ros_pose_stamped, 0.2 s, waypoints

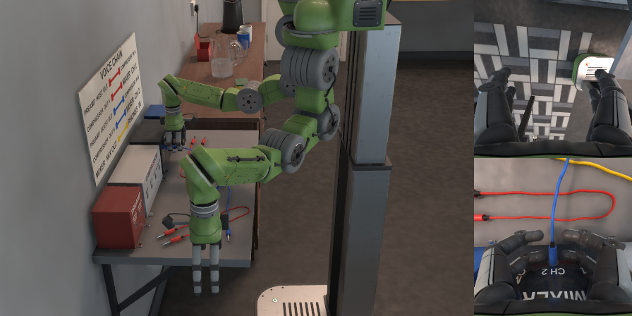R 513 -351 59, -2 0 -100, 7 100 0, 24, tips 18 -20 131, 18 20 130, -18 21 131, -18 -21 130. L 332 503 210, 0 0 -100, 0 -100 0, 126, tips 18 74 147, 18 -74 147, -18 -74 147, -18 74 147. Base. Camera 237 1368 962, 2 -87 -48, -100 -1 -3
right_pose: {position: {x: 0.5126, y: -0.3513, z: 0.0592}, orientation: {x: -0.033, y: -0.999, z: -0.001, w: 0.011}}
right_gripper: {position: 0.0241}
right_thumb: {thumb_x: 0.0185, thumb_y: -0.0201, thumb_z: 0.1308}
right_index: {index_x: 0.0184, index_y: 0.0200, index_z: 0.1305}
right_middle: {middle_x: -0.0184, middle_y: 0.0205, middle_z: 0.1307}
right_ring: {ring_x: -0.0184, ring_y: -0.0208, ring_z: 0.1304}
left_pose: {position: {x: 0.3318, y: 0.5026, z: 0.2099}, orientation: {x: -1.000, y: 0.000, z: 0.000, w: 0.000}}
left_gripper: {position: 0.1261}
left_thumb: {thumb_x: 0.0184, thumb_y: 0.0740, thumb_z: 0.1466}
left_index: {index_x: 0.0184, index_y: -0.0741, index_z: 0.1465}
left_middle: {middle_x: -0.0184, middle_y: -0.0741, middle_z: 0.1465}
left_ring: {ring_x: -0.0184, ring_y: 0.0741, ring_z: 0.1465}
base: {forward: 0.0000, left: 0.0000, turn_left: 0.000}

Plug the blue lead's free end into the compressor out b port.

right_pose: {position: {x: 0.4921, y: -0.3454, z: 0.0784}, orientation: {x: -0.029, y: -1.000, z: -0.002, w: 0.010}}
right_gripper: {position: 0.0236}
right_thumb: {thumb_x: 0.0185, thumb_y: -0.0200, thumb_z: 0.1308}
right_index: {index_x: 0.0184, index_y: 0.0199, index_z: 0.1306}
right_middle: {middle_x: -0.0184, middle_y: 0.0207, middle_z: 0.1310}
right_ring: {ring_x: -0.0184, ring_y: -0.0202, ring_z: 0.1304}
left_pose: {position: {x: 0.3314, y: 0.5028, z: 0.2100}, orientation: {x: -1.000, y: 0.000, z: 0.000, w: 0.001}}
base: {forward: 0.0001, left: 0.0000, turn_left: 0.000}
